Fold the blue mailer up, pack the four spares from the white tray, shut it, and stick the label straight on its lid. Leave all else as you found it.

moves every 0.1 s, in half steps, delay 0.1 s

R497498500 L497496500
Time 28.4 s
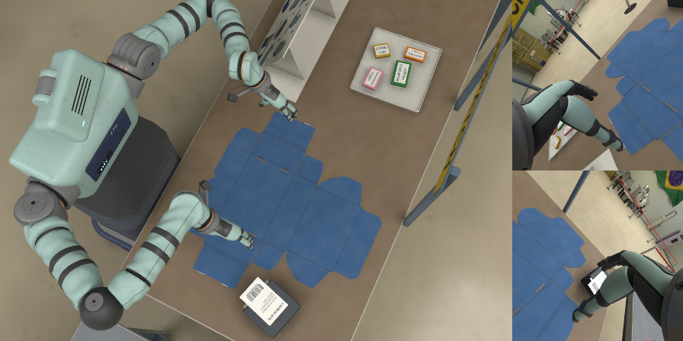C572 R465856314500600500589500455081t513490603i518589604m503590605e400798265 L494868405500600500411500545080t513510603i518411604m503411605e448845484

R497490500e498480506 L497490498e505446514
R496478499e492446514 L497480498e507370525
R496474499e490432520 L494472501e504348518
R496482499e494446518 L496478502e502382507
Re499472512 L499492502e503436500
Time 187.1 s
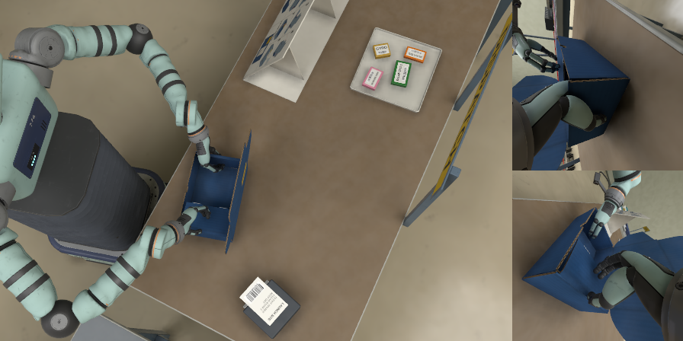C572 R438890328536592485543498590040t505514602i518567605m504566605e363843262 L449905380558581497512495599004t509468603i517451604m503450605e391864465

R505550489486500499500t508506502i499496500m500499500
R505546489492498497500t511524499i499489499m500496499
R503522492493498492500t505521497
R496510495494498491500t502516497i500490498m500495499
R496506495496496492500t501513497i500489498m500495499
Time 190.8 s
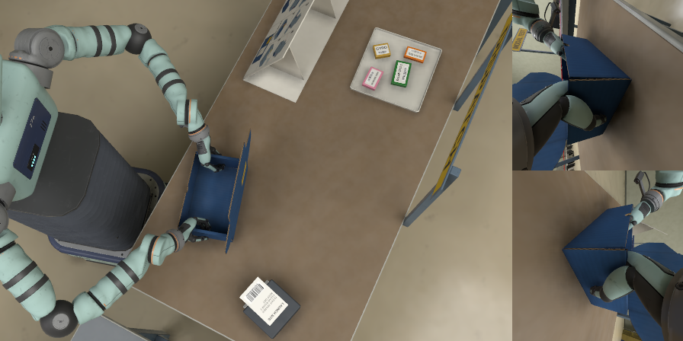C572 R439905324555582484529500596005t506531603i517547603m504549603e358849262 L449905380557582494510500600004t509468603i517452604m503450604e390864466

hold
Rt508516494
R504524498 L506522505
Rt506512496i500496499m500498500 L506524505t504488496i500507498m500503499
R504526498t502504499i500499500m500499500 L506526505t501496499i500502500m500501500
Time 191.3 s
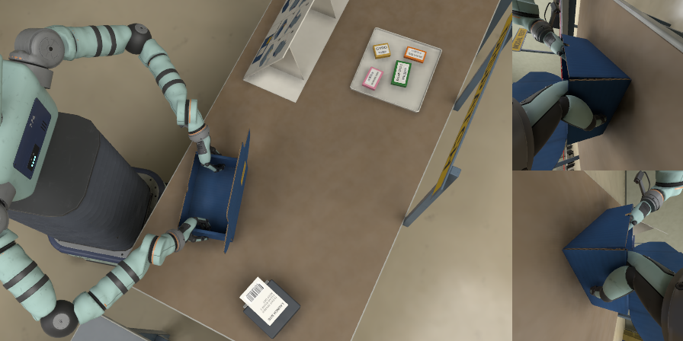C572 R438905324554582484529500596005t506531603i517548603m504549603e358849262 L449905380557582494510500600004t509468603i517452604m503450604e390864466

R504528498t500499500i500501500m500501500 Lt500501500i500499500m500499500
Rt500499500m500502500 L506526505t500501500
R505526496t501501500m500500499 L506528505t501499500i500500499m500501500
R504526495t501501500i500501500m500501500 Lt501499500i500499500m500499500
Rt501498499i500504500m500504500 L508528506t501502500i500496500m500496500
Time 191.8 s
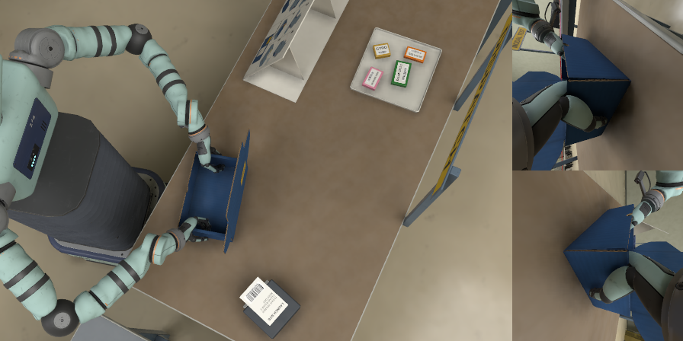C572 R438906324553583484529500596009t505528603i517549603m504550603e359849262 L449906380555583495510500600008t508471604i517451604m503450605e391864466

R505526494t501498499i500503500m500503500 Lt502506500i500494501m500494500
R505522494i500501500m500501500 L508524506t503505500i500497501m500497501
R505506494t504493501i500504501m500504501 L508508506t503508501i501494501m500495501
R506488492t505493502i500505502m500505502 L508490506t502504500i501497500m500498500
R506470495500498493500t505492502i500508502m500507502 L508472503498502496500t501506500i501493500m500494500
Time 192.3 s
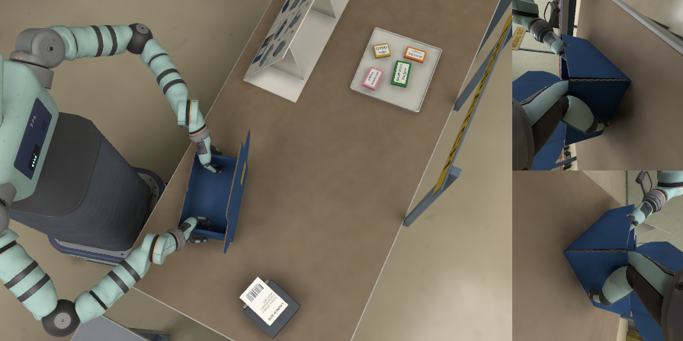C572 R439906324553583483529501596020t509522604i517554604m504556604e359849261 L450905380555583495510499600022t512479604i517444605m503443605e391864466

R501454498502498497500t503497501m500504501 L502456501498502499500t501501500i500498500m500498500
R494446501504500505500t502495500i500507500m500506500 L494448501499502504500t501506500i500494500m500494500
R494446501505500511500t501499500i500502500m500502500 L494446501500502510500t501503500i500497500m500497500
R500446500504500515500t501494500i500506500m500506500 L500446500501500516500t500506500i500494500m500494500
R503448500504500518500t501498500i500502500m500502500 L503448500500500520500t500502500i500498500m500498500
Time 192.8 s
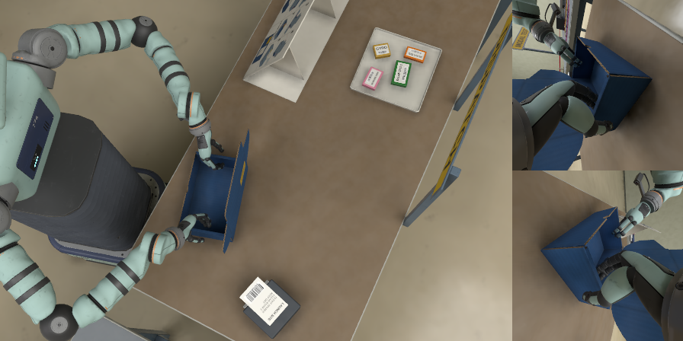C572 R439892323547587486528500596033t512516604i517562605m504562605e361838259 L450892381549587495510499599034t513484604i518437605m503437605e396855468

R503448500506500519500t501494500i500507500m500506500 L503448500500500520500t500506500i500494500m500494500
R501452498506500519500 L500452500501500518500
R497470500t500496500 L498468499502502511500
R497488500
hold
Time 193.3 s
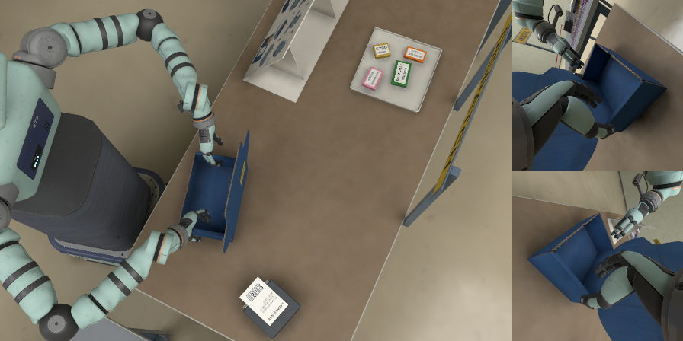C572 R439883323536593489528500596045t513511604i517568605m504568605e364830258 L451883380537593496511500599045t513490604i518432605m503431605e402847467

hold
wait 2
L499500502
R496500502 L497502500
hold
R497498500
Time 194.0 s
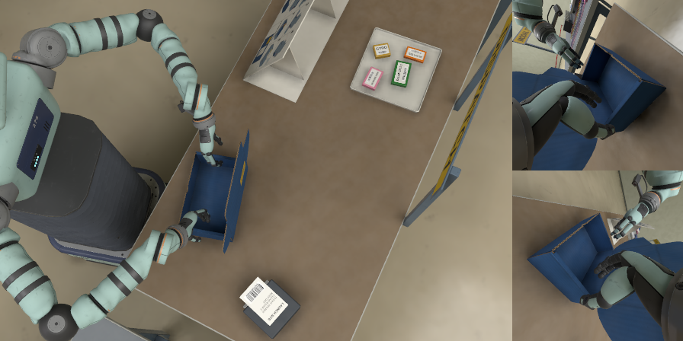C572 R439883323536593489528500596046t513510604i517568605m504568605e364830258 L451883380538593496511500599046t513490604i518431605m503431605e402848467

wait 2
R487460491505506504500 L499456502
R474424481508516506500t500499500m500501500 L499414502
R462418474511522505500 L497398500
R456426468514526508500i500501500 L496398499
R456428465515530511500 L498400499
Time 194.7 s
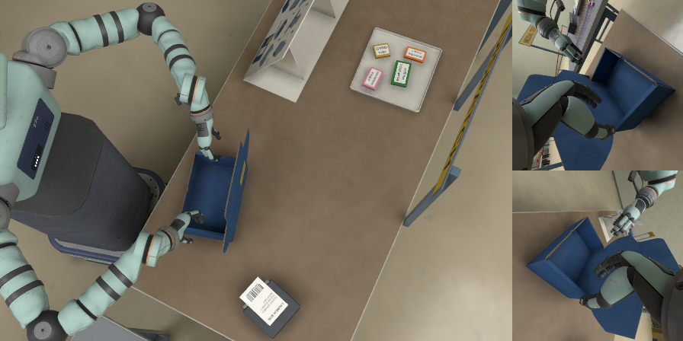C572 R433869319532594491540495591047t513510604i517569605m504569605e356820251 L451866381538593496511500599046t513490604i518431605m503431605e406836468

R456430465513530509500m500501500 L500402500
R456432465513530509500 L500402500
R456430465515528511500t500499500 L498400499
R454430464515528511500i500501500 L497400500
R454430464514530508500 L499408502
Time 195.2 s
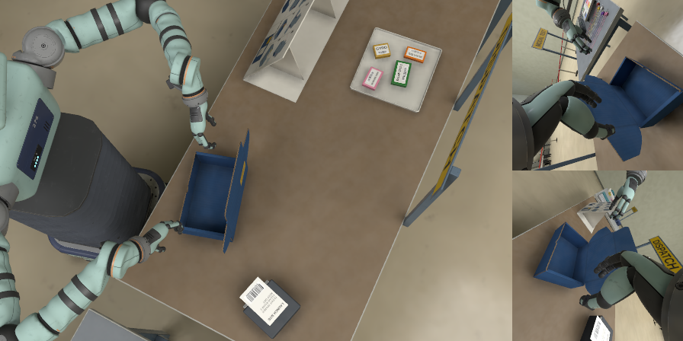C572 R421850309521598497565488575048t513509604i517569605m504570605e340806245 L451839380538593496511500599046t513490604i518431605m503431605e410819466

R456430465514530508500 L497442500
R456430465515528511500t500499500m500501500
R455430467515528511500
R458436469513528509500
R474460481506516505500
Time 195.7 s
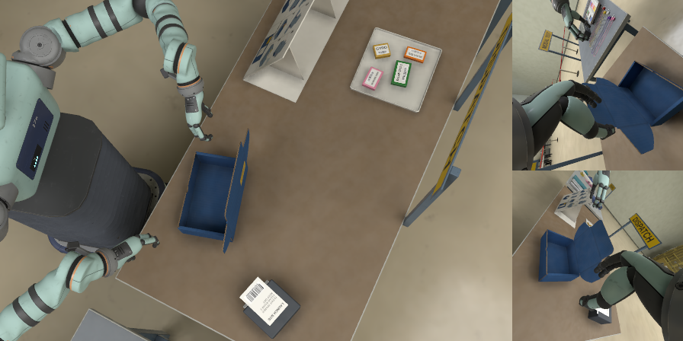C572 R408832300514599505584486552049t513508604i517570605m504570605e320794244 L451829380537593496511500599046t513490604i518431605m503431605e410815465

hold
hold
hold
R499496502500500500500
hold
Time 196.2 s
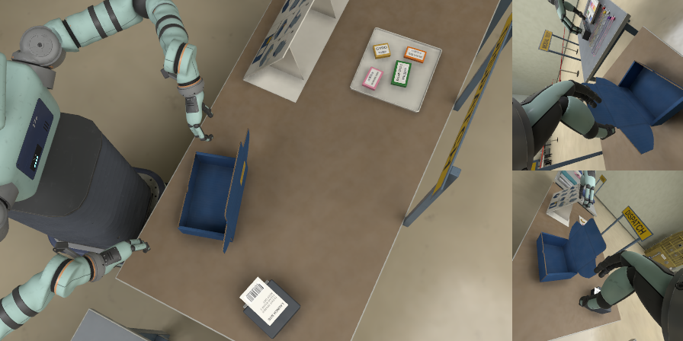C572 R407829298512599507587486548050t513508604i517570605m504571605e319793245 L451830380537593496511500599046t513490604i518431605m503431605e410815465

L495494504
hold
hold
hold
Le499488502
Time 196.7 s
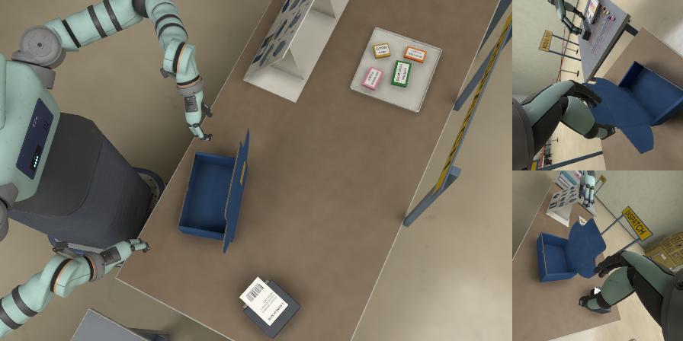C572 R406828298512599507587486548050t513508604i517570605m504571605e319793245 L450829380537593496511500599046t513490604i518431605m503431605e410815466

L497496500e493454510
Le487430515
Le483424513
Le482426507
Re503500500 Le482432501
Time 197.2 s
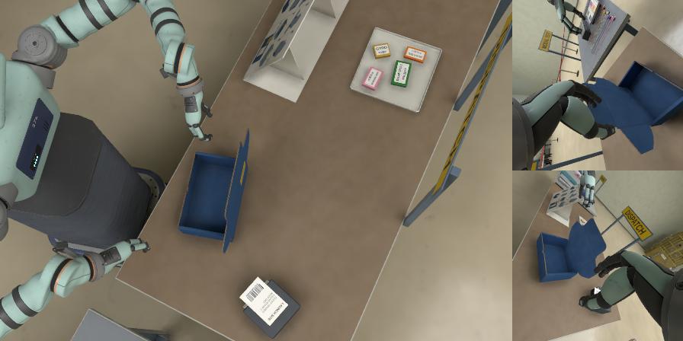C572 R406828298512599507587486548050t513508604i517570605m504571605e319793245 L450829380538593496511500599046t513490604i518431605m503431605e406798469

Le482432494
Le481436491
Le481436486
L498498503e480440483
Le482444477
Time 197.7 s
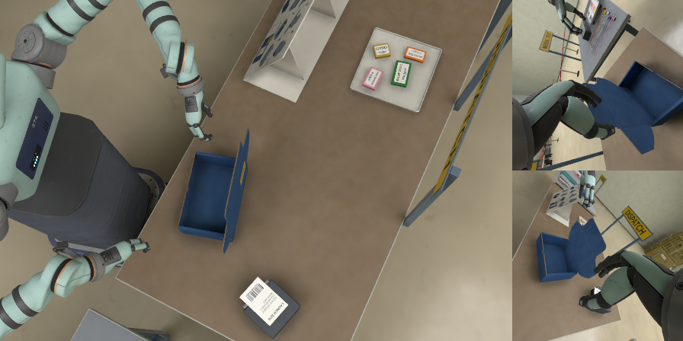C572 R406829298512599507587486548050t513508604i517570605m504571605e319793245 L450829380538593496511500599046t513490604i518431605m503431605e400779467

Le482446474
Le483452473
hold
hold
hold
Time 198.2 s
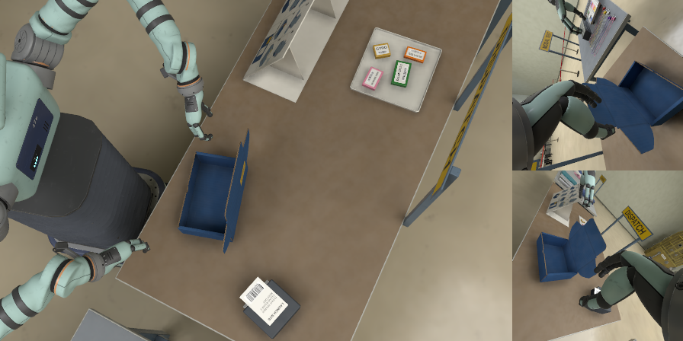C572 R406828298512599507587486548050t513508604i517570605m504571605e319793245 L450829380538593496511500599046t513490604i518431605m503431605e397770462

hold
B495501500
B488503500
B486504500
B493503500
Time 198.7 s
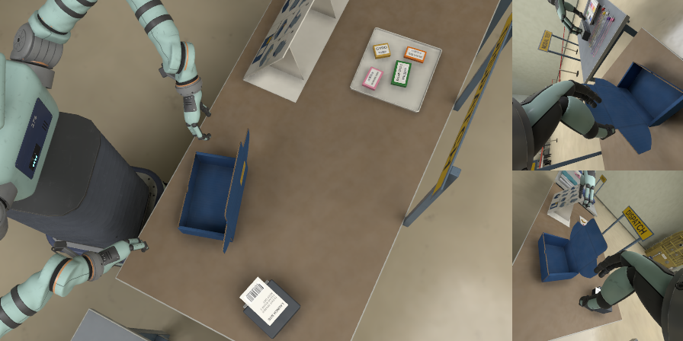C572 R403829300512599507587486548050t513508604i517570605m504571605e315793247 L447829382537593496511499599046t513490604i518431605m503431605e393770464

B500505500
B504512500
B506521500
R506498509 L506500509499500502500 B508529500
B510537500
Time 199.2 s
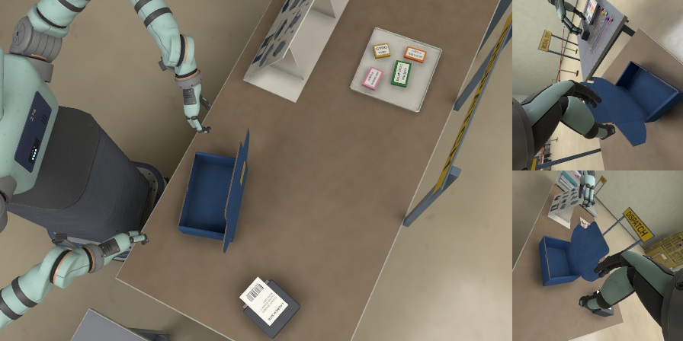C572 R407829307512599507587486548050t513508604i517570605m504571605e320793255 L451829389537593497511499599046t513490604i518431605m503431605e397771472

B512543500
B513549501
B514554501
B516559500
B517562500
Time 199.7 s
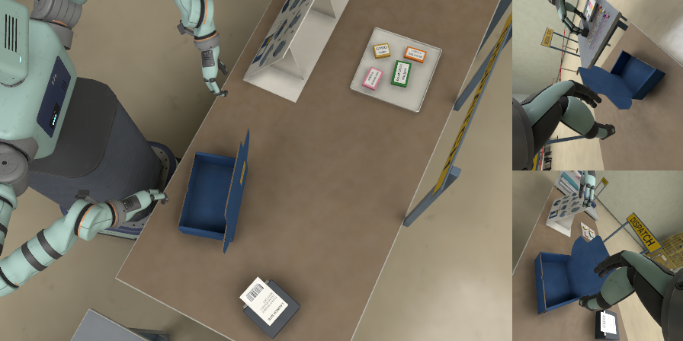C572 R419829334512599507587486548050t513508604i517570605m504571605e333793281 L463829416537593496511500599046t513490604i518431605m503431605e410770498

B518565500
B518566500
B518567500
B517565500
B517564500
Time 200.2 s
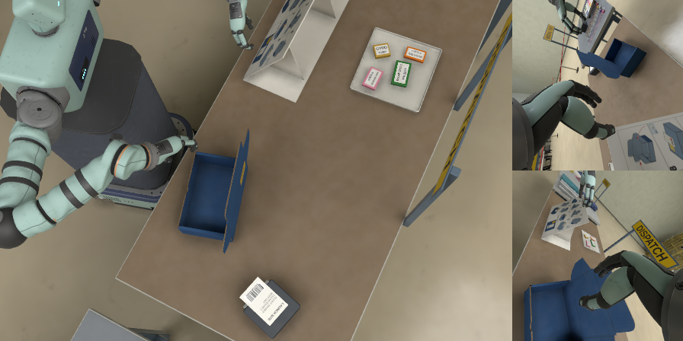C572 R436828368512599507587486548050t513508604i517570605m504571605e349793315 L480829451537593496511500599046t513490604i518431605m503431605e427770532

B517561501
B515557501
B514552500
B513546500
B511540500
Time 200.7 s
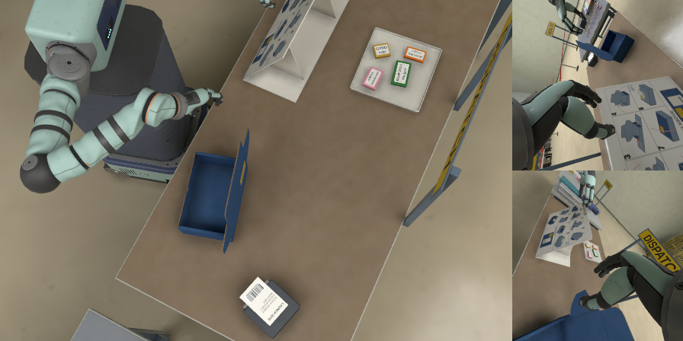C572 R451828397512599506587486548050t513508604i517570605m504571605e363793343 L495829480537593496511500599046t513490604i518431605m503431605e441770561

B509533500
B507525500
B504517500
B502509500
B501503498
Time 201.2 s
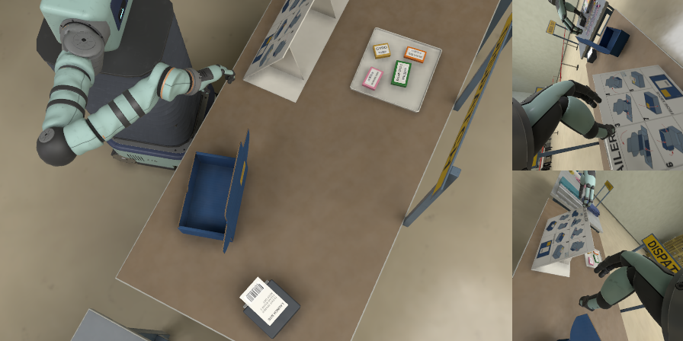C572 R457828409512599506587486548050t513508604i517570605m504571605e369793355 L500829491537593496511500599046t513490604i518431605m503431605e446770572

B503500491
B506500480
B509501469
B512502460
B515502452
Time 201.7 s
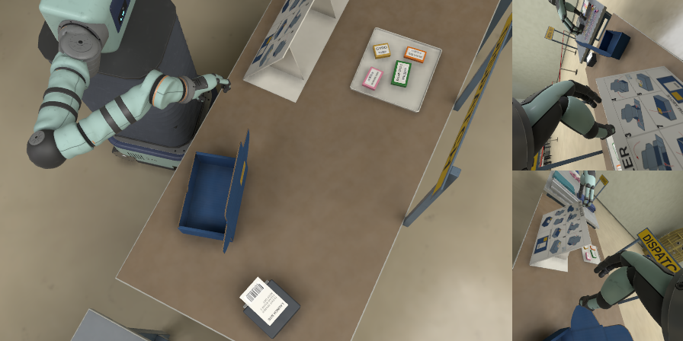C572 R452829400513599506591486540050t513508604i517570605m504571605e361793354 L503829478537593493520500598046t513490604i518431605m503431605e458770564

B517502444
B519503437
B521503431
B522502426
B523502424
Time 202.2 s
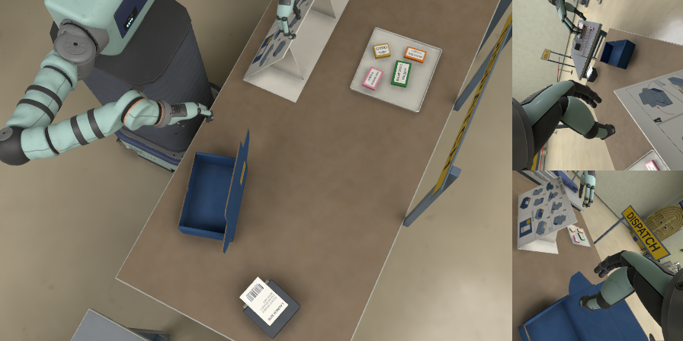C572 R439828379514599502598486516050t513508604i517570605m504571605e339793357 L508829442534593484544500590046t513490604i518431605m503431605e484770537

B524503423
B524503422
B523502423
B522502426
B521503431
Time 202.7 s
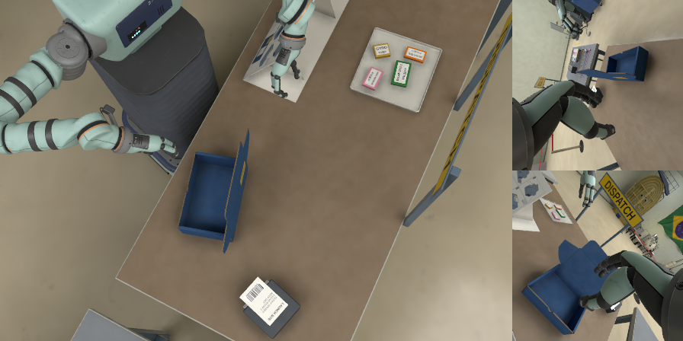C572 R417829359514599498598486487050t513508604i517570605m504571605e314793368 L501829399527593475568500573046t513490604i518431605m503431605e506770497

B520503436
B518502442
B515502450
B512502459
B509501468
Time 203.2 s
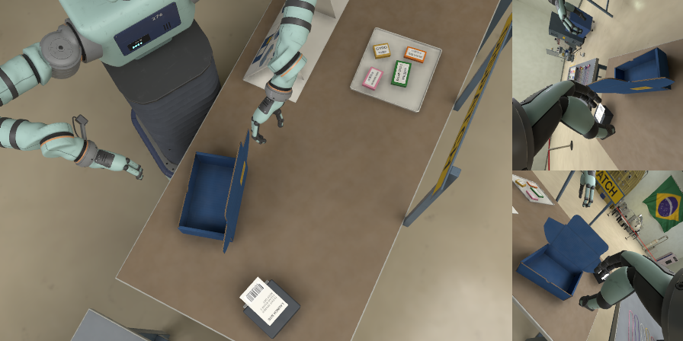C572 R398829350513599495593486467050t513508604i517570605m504571605e299793380 L488829371522593470582500557046t513490604i518431605m503431605e514770466

B506501478
B504501488
hold
hold
hold
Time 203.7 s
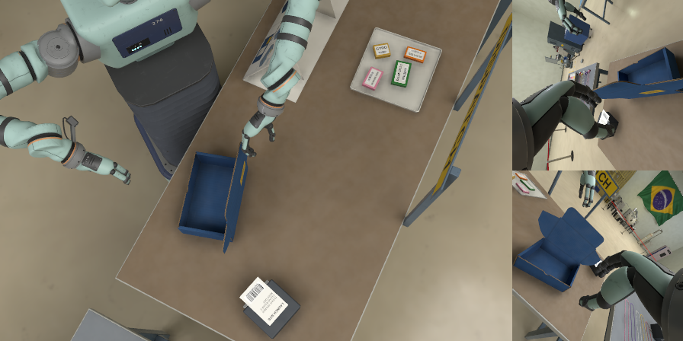C572 R393829348513599495592486463050t513508604i517570605m504571605e297793383 L485829366520593469584500554046t513490604i518431605m503431605e515770459

hold
hold
L517504517502484501500e507502518
L534510535500470503500t500501500i500499500e513500537
L539512541500464503500
